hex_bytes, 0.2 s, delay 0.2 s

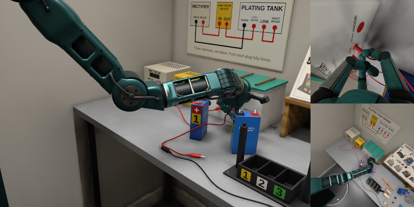R 268 376 915, 10 80 59, -80 42 -43, 14, tips 0 30 106, 7 4 149, -7 4 149. Base. Camera 437, 0 35 94, 100 0 0

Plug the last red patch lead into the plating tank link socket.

806803801800800800DF7800800800800800800800800800800800800
